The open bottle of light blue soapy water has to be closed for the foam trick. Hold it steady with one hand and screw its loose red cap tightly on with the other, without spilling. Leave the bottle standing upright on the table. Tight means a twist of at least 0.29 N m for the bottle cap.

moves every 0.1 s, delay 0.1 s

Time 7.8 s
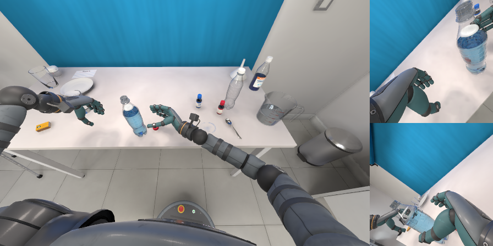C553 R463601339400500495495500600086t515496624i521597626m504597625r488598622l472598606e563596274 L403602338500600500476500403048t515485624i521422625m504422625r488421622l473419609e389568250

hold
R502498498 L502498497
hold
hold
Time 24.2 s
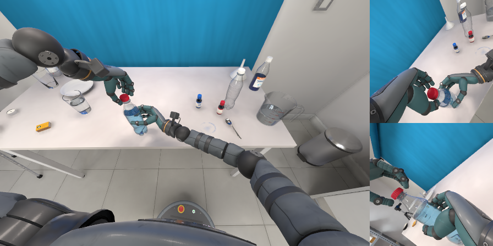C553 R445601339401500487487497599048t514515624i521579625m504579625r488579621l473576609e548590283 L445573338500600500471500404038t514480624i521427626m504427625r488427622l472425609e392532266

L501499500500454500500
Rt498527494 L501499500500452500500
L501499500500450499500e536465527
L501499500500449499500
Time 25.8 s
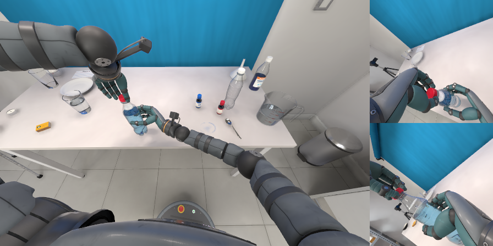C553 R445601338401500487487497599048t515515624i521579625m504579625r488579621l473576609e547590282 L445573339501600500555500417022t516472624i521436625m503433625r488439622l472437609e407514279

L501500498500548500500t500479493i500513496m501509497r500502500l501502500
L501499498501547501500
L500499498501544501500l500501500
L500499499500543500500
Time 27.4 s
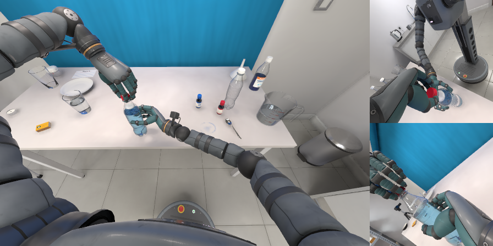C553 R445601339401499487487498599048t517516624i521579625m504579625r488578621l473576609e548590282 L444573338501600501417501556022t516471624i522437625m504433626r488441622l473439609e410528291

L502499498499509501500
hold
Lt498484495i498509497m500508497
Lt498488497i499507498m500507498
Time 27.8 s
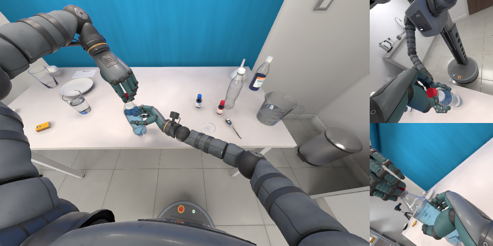C553 R445601338401499487487498599048t516516624i521579625m504579625r488578622l473576609e548590282 L444573338501600500426500567022t516471624i522437625m504433626r488441622l473439609e415527295

L502500498500498500500t499495499i500503499m500503499
L501500498500494500500t501500500i501500500m501500500
L501500498500482500500t501500500i500499500m500499500r500499500l500499500
L501500498500467500500t501501500i500498500m500498500r500497500l500497500
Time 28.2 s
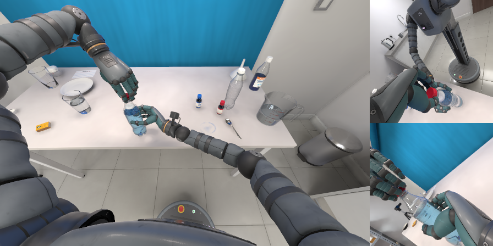C553 R445601338401499487487498599048t516516624i521579625m504579625r488579622l473576609e548590282 L444573338501600500421500561025t516473624i522435626m504432626r488441622l473439609e414527294

L501500498500457500500t500502500i500498500m500498500r500496500l500496500
L501500498500452500500t500505500i500495500m500496500r500494500l500494500
L502499498500450500500t499507500i499492500m500495500r500490500l501490500
L503499499500450500500t499506500m500498500r500489500l500490500
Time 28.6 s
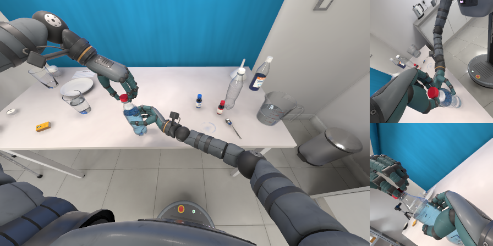C553 R445601338401500487487498599048t515516624i521579625m504579625r488579622l473576609e548590282 L445574338500600501401500490034t516478624i522430626m504427626r488434622l473432610e398529277

L503499499500452499500t499502500i499497500
L502499499500454499500
L502499499500456499500i500501500r500499500
L502499499500457499500
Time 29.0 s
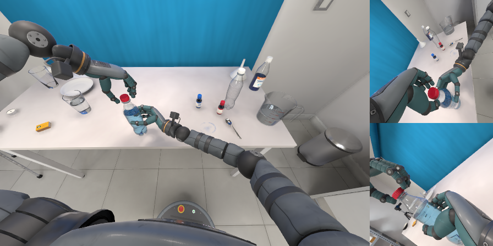C553 R445601338401500487487497599048t515516624i521579625m504579625r488579622l473576609e548590283 L445574338500600501431501428038t515480624i521427626m504427626r488426622l472425609e392533267

L502500499499458500500e500497498
L501500499499458500500
L501499500500457500500
L501499500500456500500
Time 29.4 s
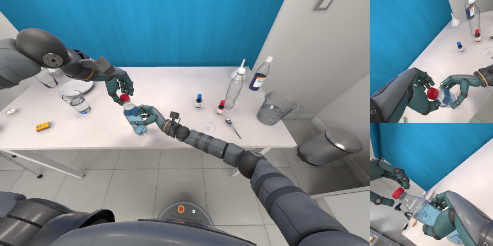C553 R445601338401500487487497599048t515516624i521579625m504579625r488579622l473576609e548590283 L445573338500600500488500401038t515480624i521427626m504427626r488426622l472425609e394528267

L501499500500453499500
L500500500500451499500
L501500500500450500500
L501499500500450500500e542474530
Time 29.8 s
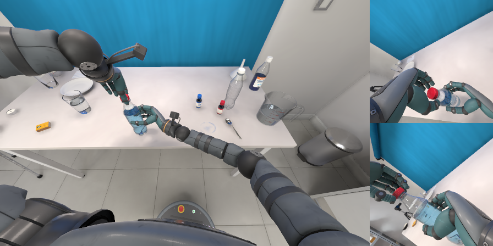C553 R445601338401500487487497599048t515516624i521579625m504579625r488579622l473576609e548590283 L445574339500600500549500413038t515480624i521427626m504427626r488426622l472425609e403515273

L501499500500450499500t500499500i500502500m500502500r500501500e537489531
L500499499500455499500t500495500i500506500m500506500r500505500l500504500e530499528
L500500499500462500500
L500500499500476500500t500495500i500506500m500506500r500505500l500504500
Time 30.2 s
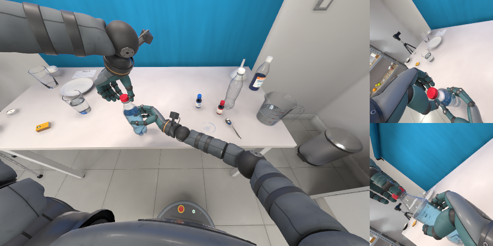C553 R445601338401500487487497599048t515516624i521579625m504579625r488579622l473576609e547590282 L445573339501600500594499466032t515477624i521430626m504431626r488429622l472427610e418509286

L501499498500493500500t500496500i500506500m500502499r500505500l500505500
L501499498500512500500t500499500i500506500m500501499r500505500l500505500
L501500499501529500500i500502499m500503499r500507500l500506500
L501500499501539500500t501485496i499507497m500506498r500506500l500506500
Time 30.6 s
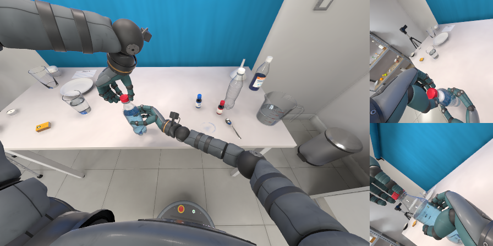C553 R445601338401499487487497599048t514516624i522579625m504579625r488579622l473576609e547590282 L445574339501600500591500459026t516475625i521436626m504433625r488436622l472434610e418509286

L501500498500545500500t502473491i499512495m500509497e464516479
L501499498500547500500t503465486i499517494m501510497
Rt499526494r500495499 L501499498501547500500t502467486m501511496
L501499498501548501500t501468487i499518494m501513496r500501500l500501500
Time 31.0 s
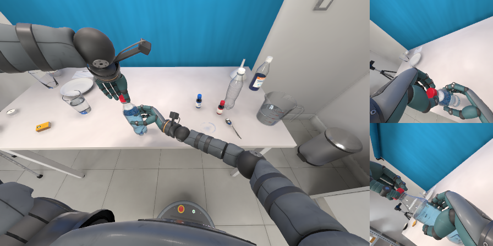C553 R445601338401500487487497599048t515516624i521579625m504579625r488579622l473576609e547590282 L445574339501600500544500410021t517471624i521437625m504433626r488440622l472438610e402518275

L501499497500548501500m501514495
L501499498500546500500
L500499498501544500500
L500499498501543501500
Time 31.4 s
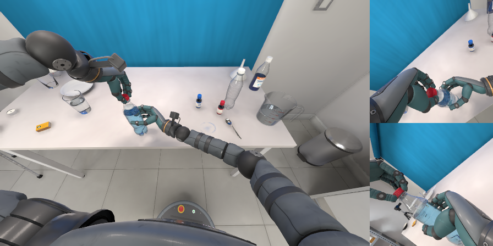C553 R445601339401500487487498599048t515516624i521579625m504579625r488579622l473576609e548590283 L446574338501600500484500401021t517471624i521437625m504433626r488441622l472439610e394529268

L500499499501543501500e497512500
L500499499500542501500
L499499499500542501500t499469487
L500500499501543500500e509495519
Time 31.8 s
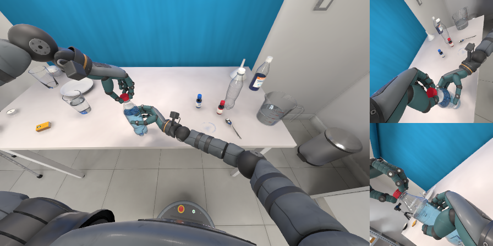C553 R445601339401500487487498599048t516516624i521579625m504579625r488578621l473576609e548590283 L445574338500600500423500437021t517471624i521437625m504433626r488441622l472439610e392533268

L501500499501539500500
L501499498500533500500
L501499498500520500500
Rt495527494i499485498
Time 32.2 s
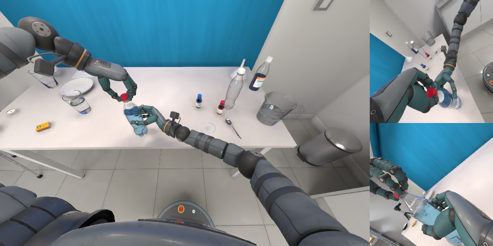C553 R445601339401500487487498599048t517516624i521579625m504579625r488578621l473576609e548590282 L445574338501600501403501476021t517471624i521437625m504433626r488441622l472439610e396532274

hold
L502499498500501501500
L502499499500502501500
L501499499500507501500
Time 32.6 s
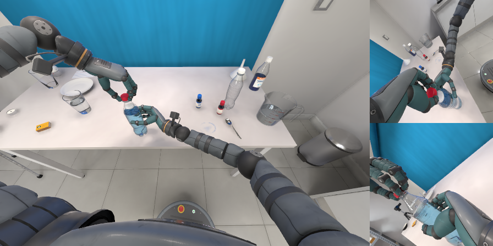C553 R445601339401500487487498599048t516516624i521579625m504579625r488578621l473576609e548590282 L445574338501600501402501479021t517471624i521437625m504433626r488441622l472439610e396531275

L501499499500514500500
L501499499500518500500
L501499499500519500500
Rt494526493 L501499498500519500500t497470487
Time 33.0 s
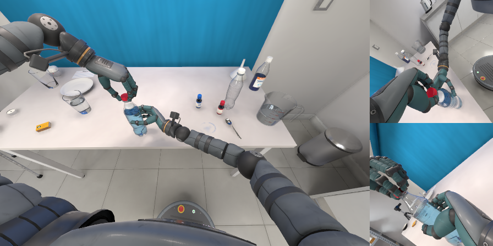C553 R445601339401500487487498599048t516516624i520579625m504579625r488578621l473576609e548590282 L445574338501600501400501500021t518471624i521437625m504433626r488441622l472439610e399530279

L501499498500518500500
L500499499500517500500
L500499499500517501500
L501499499500517501500t493470487i499519492
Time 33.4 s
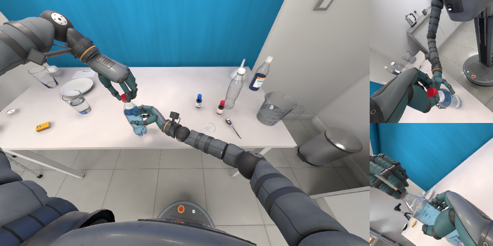C553 R445601339401500487487498599048t516516624i520579625m504579625r488578621l473576609e548590282 L444574338501600500404500529019t520470623i521437626m504434626r488441622l472439610e405529286

L501499499501517500500
L501499499501516500500
L501499499500516501500t491472488i500516494m501514494
L501499499500516501500
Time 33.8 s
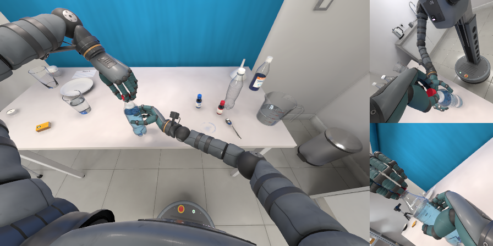C553 R445601339401499488488498599048t516516624i520579625m504579625r488578621l473576609e548590282 L444574338501600500414500552016t520467623i521439624m503434626r488441622l472439610e410528291

L501499499500515500500t490474488m502515493r500505498
Rt493526493m501492498 L501500499500514500500t491476489i499510496m502516493
L501500499500514501500
L501499499501513501500t489477490i499507497m501516493
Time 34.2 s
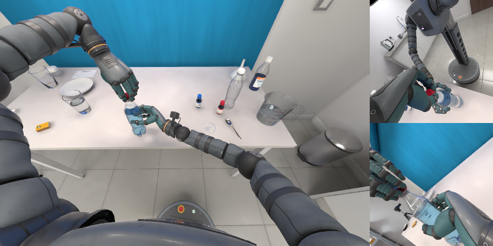C553 R445601339401499487487498599048t516517624i520580625m504579625r488578622l473576609e548590282 L444574338501600500428501569011t520464622i521444623m504434626r487442621l472439610e415528295

L501499499501512500500e513497508
L500499499500508500500t499473488i499513495m500514495r501504499l500503500
hold
Rt492525493i501484497 L501499499
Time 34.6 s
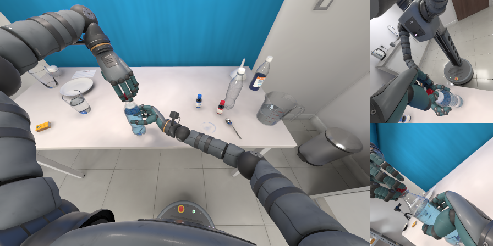C553 R445600339401499487487498599048t516517624i520580625m504579625r488579622l473576609e548590282 L444574338501600500436501577006t524460621i522444623m503434626r487444621l472441610e418527297

Li498514495m501516495r501504499l501502500
hold
L501499499501505501500
L501500500501510501500t496476488i499515493m502516494r502505498l500502500
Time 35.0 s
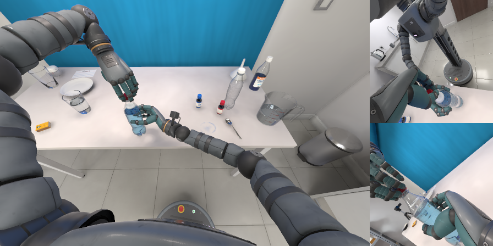C553 R445601339401499487487498599048t516517624i521580625m505579625r488579622l473576609e548590282 L444574338501600500437501578005t524459621i521444624m502434627r487445622l473443610e418527297

L501500500501512501500
L501499499501513501500e513497507
L500500499501514500500t494482491i499515494e517491506
L500500500501513500500i499514495m501511496r500501500l500502500e520488505
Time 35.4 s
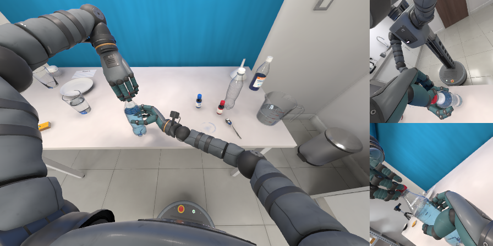C553 R445601339401499487487499599048t516517624i521580625m505579625r488579622l473576609e548589282 L445574338501600500454500589000t525449618i520446623m504442625r488449620l473445610e422526299

L500499500501508501500i499515494
Lt494485492i499517493m501510496l500502500
Lm501510496r500501500l500502500
Lt494485492
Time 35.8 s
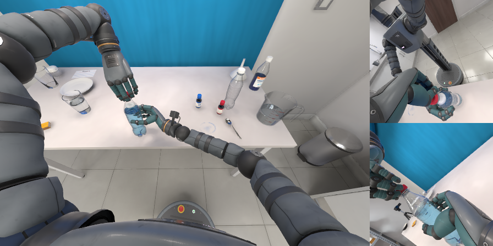C553 R445601339401499487487499599048t516517624i521581625m504580625r488578622l473576609e548589282 L444573338501600500463500593000t525449618i518446624m504444625r488450620l472447610e426523300

Rt491524494i500482498 Lt495485492i503518493
L501497499500497501500m500509496r500501500l500501500
L501493498500495501500t495484492
L501489497501492501500t495484491i503518492m500509496l500501500
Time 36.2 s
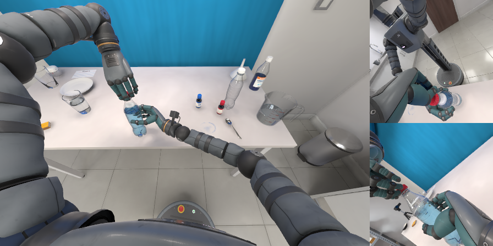C553 R445601339401500487487499599048t516517624i521581625m504580625r488578622l473576609e548589282 L445572338500600500461501592000t525448619i516446625m504447625r488451620l472448610e426522300

L501487497501489501500t495483491r500501500l500501500
L500487498500486501500t495483490i502519491l500502500
L499490499500483501500t496483490i499520491
Rt496526494i499486498 L499495499500478500500t492491495i498511495m500495501r499494501l499495501
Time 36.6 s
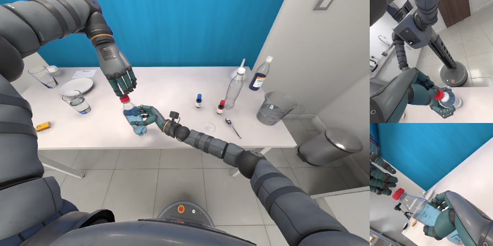C553 R445601338401500487487498599048t512516624i522578626m505579625r488579621l473576609e548590282 L445567338499600500443500582000t529449619i523446625m504455621r488452620l472450610e424520297

L500498498501473500500t491514503i499495499m500485503r499481502l498482501
L500499497501466500500t488532506i500483500m500473504r500477502l500474500
Rt498526494m500493499 L501499498500460500500t488533506i500479501m500479503r500477501l501480499
L501500498500455500500i500482501m500483502e466506472
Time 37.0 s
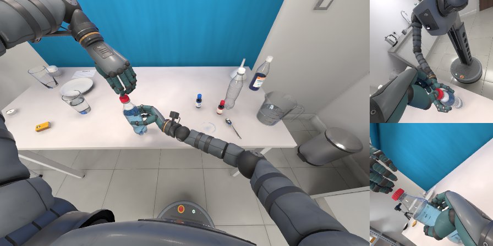C553 R445600338401500487487497599048t511516624i521578626m505579625r488579621l473576609e548589282 L444567338499600501414499552017t520468623i521436625m504435625r488432622l471430611e416519291

L501500498500452500500l501494499
Rt500526494 L501499498501451500500m500495500
L501499499501450500500
L501499499500451499500
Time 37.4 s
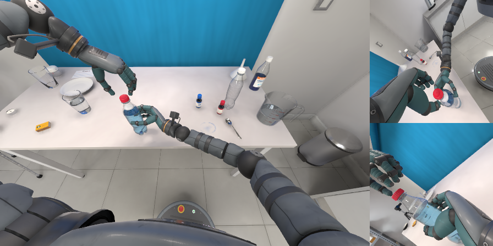C553 R445600338401500487487497599048t512516624i521579626m505579625r488579621l473576609e548590282 L445567338498600501402499481045t515483625i521423626m504424626r487422622l472421609e402521277

L502499498500453499500e487502474
Rt501526494l499499500 L502499498500455499500
L502498499501456500500e506476481
L501499499500460500500
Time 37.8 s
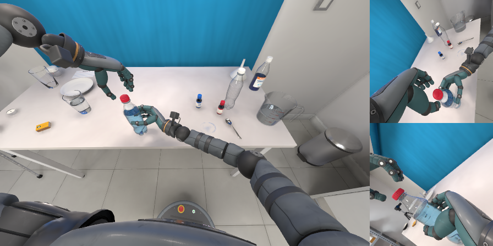C553 R445601338401500487487497599048t512516624i521579626m505579625r488579621l472576609e548589283 L445567338500600500437500422046t515484625i521423626m504423625r487422622l472421609e395521264

L501499498500467499500
Rt501526494i499485497l500501500 L501499499500477499500
L500499499500489500500
hold
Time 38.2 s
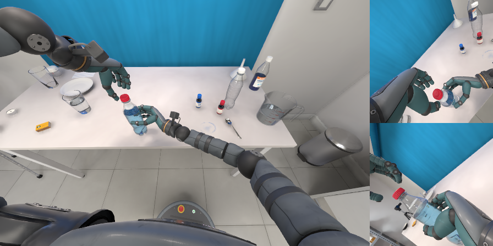C553 R445601339401500487487497599048t513516624i521579626m505579625r488579621l472576609e548589283 L445567338500600500475500403046t515484625i521423626m504423625r487422622l472421609e402507259

hold
Rt502526494r499496500l500499500
hold
hold
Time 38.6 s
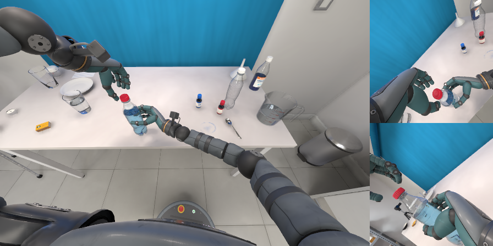C553 R445601338401500487487497599048t514516624i521579625m505579625r487579622l472576609e548590283 L445567338500600500476500403046t515484625i521423626m504423625r487422622l472421609e403506259

L502500499
hold
L502499498
hold
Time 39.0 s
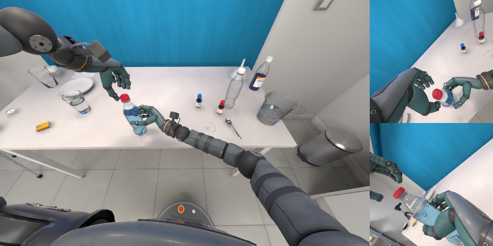C553 R445601338401500487487497599048t514516624i521579625m505579625r487578622l472576609e548590283 L445567338500600500476500403046t515484625i521423626m504423625r487422622l472421609e403506259

hold
L500503500
L500507502
L500510501
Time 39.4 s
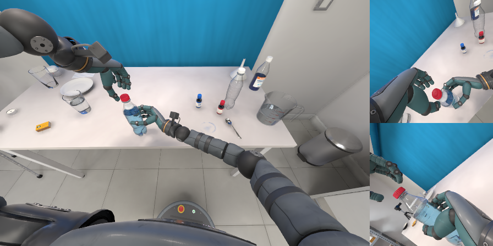C553 R445601338401500487487497599048t514516624i521579625m505579625r487578622l472576609e548590283 L445568338500600500476500403046t515484625i521423626m504423625r487422622l472421609e403506259

L501511499
Rt502527494r500495499l500501500 L501509498
L501507499t500497500i500503500m500503500r500503499l500502500
L501505499t500494499m500501500l500503500
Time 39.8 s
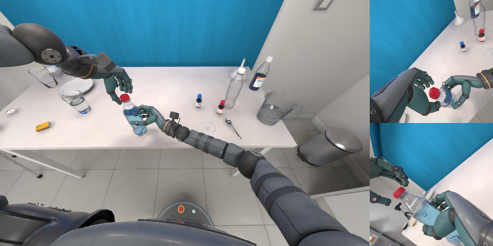C553 R445601338401500487487497599048t515516624i521579625m505579625r487578622l472576609e548590283 L445572339500600500476500403046t515484625i521423626m504423625r487422622l472421609e403507260

L501503499t500488498i500505499m500502499r500503500
Lt500499500i500501500m500501500
hold
Lt500501500i500502500m500502500r500503500l500503500
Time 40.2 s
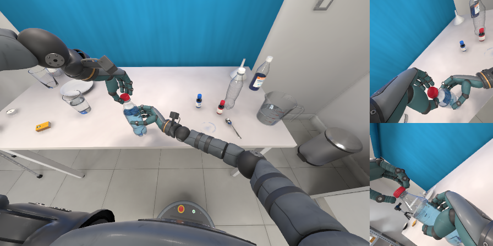C553 R445601338401500487487497599048t516516624i521579625m505578625r487577621l472577609e548590283 L445573339500600500476500403037t515478624i521426625m504426625r487426622l472424609e403507261

Lt500496500i500505500m500505500r500505500l500505500
Li500505500r500505500
Lt500496500i500505500m500504500r500505500l500505500
Lt500496500i500505500m500505500r500506500l501505500
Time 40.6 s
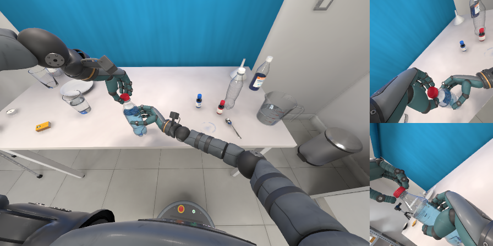C553 R445601338401500487487497599048t516516624i521579625m505578625r487577621l472577609e548590283 L445573339500600500476500403029t515475624i521431626m504430625r487431622l472428609e403507261

Lt500499500i500501500r500506500l501505500
Lt500501500m500505500r500506500l500505500
L500500498t501486497i499508498m500502499r500503500
Lt502473491i499515496m500505498
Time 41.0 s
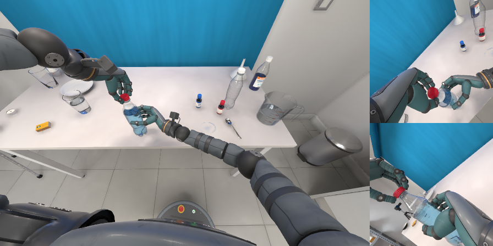C553 R445601338401500487487497599048t515515624i521579625m505578625r487577621l472577609e548590283 L445573339500600500476500403028t515475625i521432626m504433626r487438622l472435609e403507261

Lt502475492i499513496
Li500514496m500507497
Lt502477492i499515495m501508497
Lt502476491i499516495
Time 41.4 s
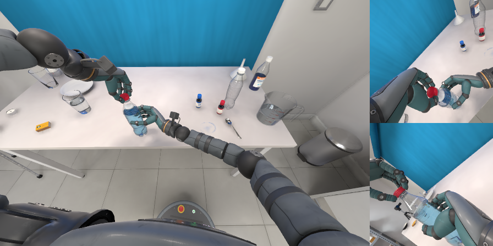C553 R445601338401500487487497599048t516516624i521579625m505578625r487577621l472577609e548590283 L445573339500600500476500403023t516471624i521433626m503432625r487438622l472436609e403507261

Lt502474491i499518495m501510497r500501500l500502500
Rt499527494m499494499r501496500l500499500 Lt502473490
L501500499500501500500i499518494m500511496
L501500499500506500500t502472489i499518494
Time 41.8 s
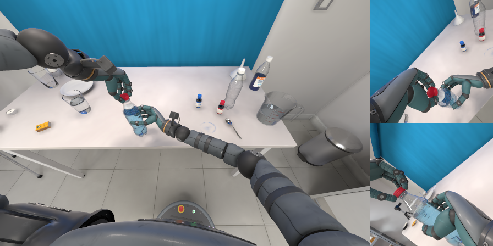C553 R445601338401500487487497599048t516515624i521579625m504578625r488577622l472576609e548590283 L445573339500600500476500403023t516471624i522433626m504432625r487439622l472437609e403507261

L501500499500511500500t502471488
L500500499500513500500t502469487i499520493m501511496
L500499498500513500500t501466485i498522492m501512496
L501499498500513500500
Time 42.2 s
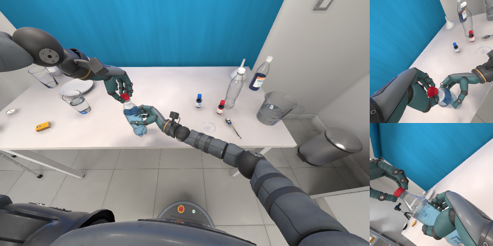C553 R445601339401500487487497599048t516515624i521579625m504578625r488577622l472576609e548590283 L445573339500600500459500409022t519470624i521433626m503433625r487439622l472438609e398514262

L501500499500512500500
L501500499500507500500t497466485m502511496
hold
hold
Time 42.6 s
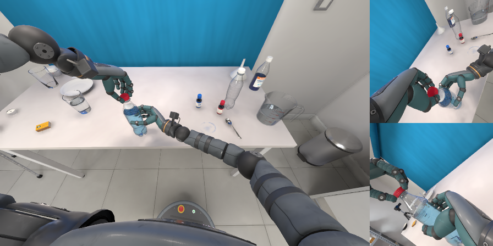C553 R445601339401500487487497599048t516515624i521579625m504578625r488577622l472576609e548590282 L445573339500600500449500414021t521470624i519433626m503434625r487439622l472438609e396518262

L501499498500506500500t494467485i501523492
L501499498500510500500
L501500499500512500500
L501500498501511500500t493467485
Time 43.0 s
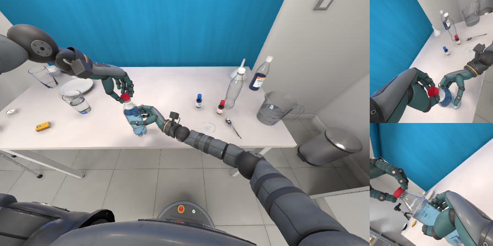C553 R445601339401500487487497599048t515515624i521578625m504578625r488577622l472576609e548590282 L445573339500600500440500420022t521470624i521433626m503434625r487439622l472438609e395521264

L501499498500507500500
L501499498500503500500
Lt490467485
Rt499528493i500487498
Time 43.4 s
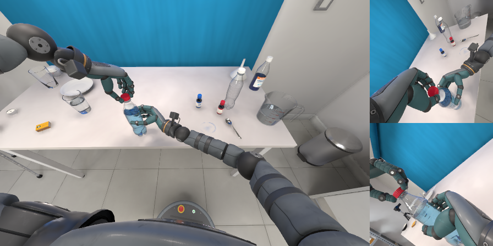C553 R445601339401500488488497599048t515515624i521578625m504578625r488577622l472576609e548590282 L445573339500600500436500423021t521470624i521432626m503435625r487439622l472438609e395522264

L501500498500503500500
L501500498500508500500
L501499498500512500500t489467485
L501499499500509500500
